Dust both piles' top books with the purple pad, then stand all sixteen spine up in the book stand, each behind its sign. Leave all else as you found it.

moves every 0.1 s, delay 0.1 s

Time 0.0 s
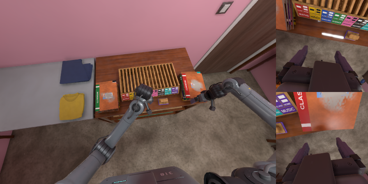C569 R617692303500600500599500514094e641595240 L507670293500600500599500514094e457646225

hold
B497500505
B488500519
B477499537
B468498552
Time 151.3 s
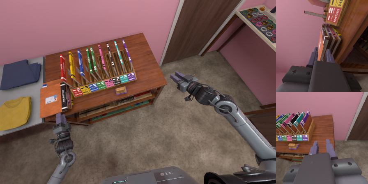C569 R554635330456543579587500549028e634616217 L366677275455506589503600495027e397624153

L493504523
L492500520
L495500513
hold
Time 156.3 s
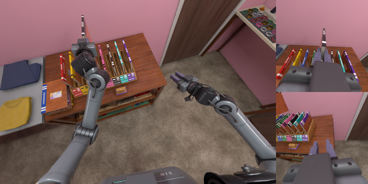C569 R554635330456543579587500549028e634616217 L431598358469531590595514527011e436636246

L526519522502499491500
L516536514502499495500
L507549506501499498500
L502553501501499501500
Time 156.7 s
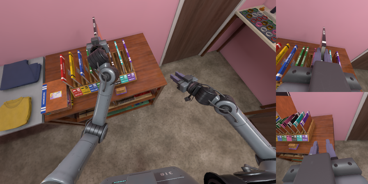C569 R554635330456543579587500549028e634616217 L443608369473533590596499529011e448634248

L500549499
L499540499500499501500
L499525500
hold
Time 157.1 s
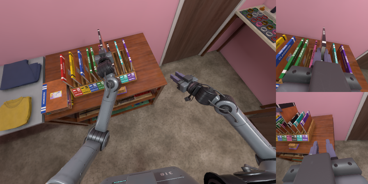C569 R554635330456543579587500549028e634616217 L443628369471534590595500531011e450640240

L500500501
hold
L500499500
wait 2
L500498500
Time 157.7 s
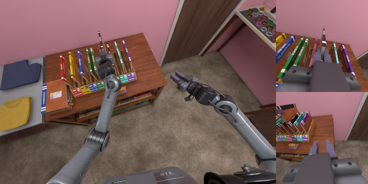C569 R554635330456543579587500549028e634616217 L443629369471534589595500531011e450640239

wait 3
L500507500502500501500
L500516497504500501500
L503523487509499503500e494513476
L506525479513499505500
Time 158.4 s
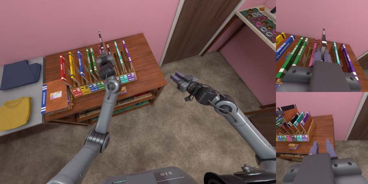C569 R554635330456543579587500549028e634616217 L443633369471531590595500531011e450642236

L508527475515500505500
L508526476514501504500
L508518477509501503500
L507510479
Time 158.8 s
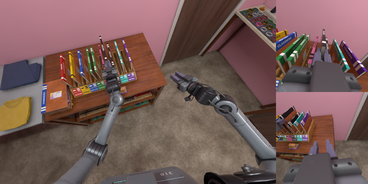C569 R554635330456543578587500549028e634616217 L447644359469510595595500531011e447648222

L503512490499500499500
L500521502498500499500
L498529508495500499500
L497528509495500498500
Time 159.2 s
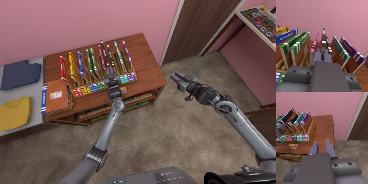C569 R554635330456543579587500549028e634616217 L448651354469508595595500531011e447650217

L497516507
L499504503
L500500501
hold
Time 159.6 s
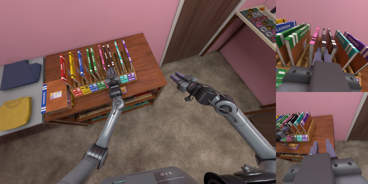C569 R554635330456543579587500549028e634616217 L447659357469513594595500531011e447649219

L500501500501500501516
hold
L500501499
hold
L500500498
L501499498500500500500
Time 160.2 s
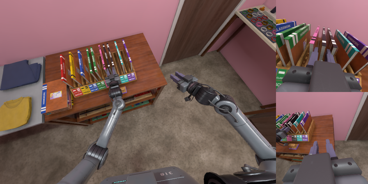C569 R554635330456543579587500549028e634616217 L447659356469513594595500531027e447649219

L501499497
L501499496
L502499494
L504499489
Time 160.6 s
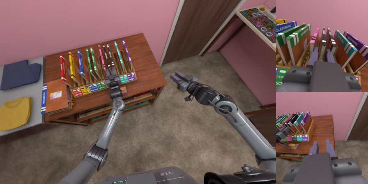C569 R554635330456543579587500549028e634616217 L448659355469513594595500531027e447649218

L504499483500499499500
L500498472499499497500
L494500465497498494500
L480504470495496489500
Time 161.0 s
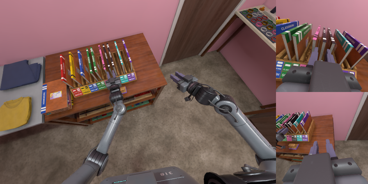C569 R554635330456543579587500549028e634616217 L449658347469514594595498532027e448651210

L467507481494495486500e490502483
L461508488493495484500e487501489
L459509490493495484500
L459510489493494484500
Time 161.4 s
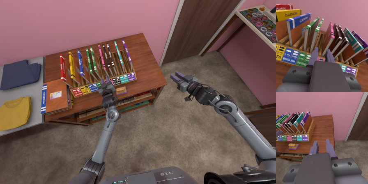C569 R554635330456543579587500549028e634616217 L436661337467529590591483539027e444652201

L458510488494494483500
L457508487496495482500
L454507485497495482500
L452506483499495483500
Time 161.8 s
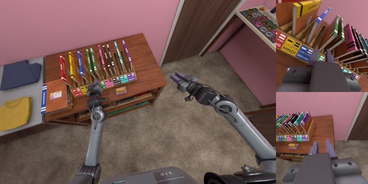C569 R554635330456543579587500549028e634616217 L418665332470545584580464548027e439652197

L451506483501495483500
L451504483503494482500
L451503482505494482500
L452503481506495483500
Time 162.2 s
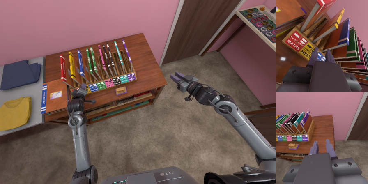C569 R554635330456543579587500549028e634616217 L396667324475551582563444554027e437652194

L451502480507495484500
L451501480508495484500
L452501480508495484500
L451500480509494485500
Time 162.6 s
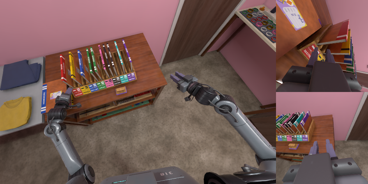C569 R554635330456543579587500549028e634616217 L377668317480549585545427552027e431651194

L451500481509494485500
L452501481508494484500
L455502483508494484500
L468507489506495484500
